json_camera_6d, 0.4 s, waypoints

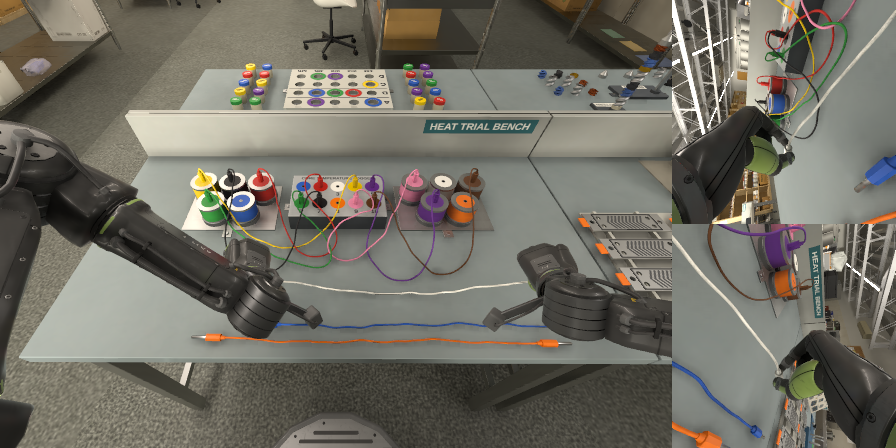R 403 110 586, 61 41 68, -11 -81 58, 3, tips 14 32 125, 16 56 126, 7 45 63, -10 43 56, -22 42 50. L -193 98 595, -61 36 71, -15 82 -55, 2, tips 14 -34 124, 16 -58 126, 7 -44 63, -10 -42 56, -22 -41 51. Base. Head 0 50. Camera 590, 0 -64 -77
{"right": {"position": [0.403, 0.110, 0.586], "rotation": [-0.784, 0.427, 0.450, -0.107, -0.808, 0.580], "gripper": 0.003, "thumb": [0.014, 0.032, 0.125], "index": [0.016, 0.056, 0.126], "middle": [0.007, 0.045, 0.063], "ring": [-0.010, 0.043, 0.056], "little": [-0.022, 0.042, 0.050]}, "left": {"position": [-0.193, 0.098, 0.595], "rotation": [0.777, 0.441, 0.450, -0.151, 0.823, -0.547], "gripper": 0.002, "thumb": [0.014, -0.034, 0.124], "index": [0.016, -0.058, 0.126], "middle": [0.007, -0.044, 0.063], "ring": [-0.010, -0.042, 0.056], "little": [-0.022, -0.041, 0.051]}, "base": [0.000, 0.000, 0.000], "head": [-0.001, 0.873]}

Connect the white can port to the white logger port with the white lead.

{"right": {"position": [0.377, 0.048, 0.598], "rotation": [-0.922, 0.265, 0.280, -0.065, -0.823, 0.565], "gripper": 0.000, "thumb": [0.016, 0.045, 0.122], "index": [0.018, 0.043, 0.122], "middle": [0.007, 0.045, 0.063], "ring": [-0.010, 0.043, 0.056], "little": [-0.022, 0.042, 0.050]}, "left": {"position": [-0.151, 0.037, 0.603], "rotation": [0.922, 0.238, 0.306, -0.049, 0.854, -0.518], "gripper": 0.000, "thumb": [0.017, -0.045, 0.121], "index": [0.017, -0.047, 0.122], "middle": [0.007, -0.045, 0.063], "ring": [-0.011, -0.044, 0.055], "little": [-0.022, -0.042, 0.051]}, "base": [0.000, 0.000, 0.000], "head": [-0.001, 0.873]}
